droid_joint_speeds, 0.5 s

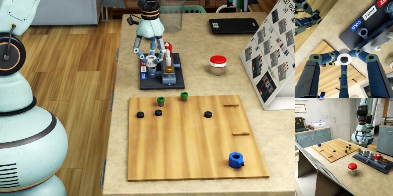R joints 62 25 104 8 48 4, 218 -430 988, 0 0 -100, 32 -95 0, 32, tips 0 -23 146, 22 13 146, -21 12 146. Torso joints 287. Base. Camera -1283 -414 1697, 87 0 -50, -1 -100 -2

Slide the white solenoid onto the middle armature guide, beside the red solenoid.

[-0.12, 0.14, -0.42, -0.03, 0.26, 1.40, 0.88, 0.000, 0.000, 0.000, 0.000, 0.000, 0.000, 0.000, 0.000, 0.000, 0.000, 0.000, 0.000, 0.000]
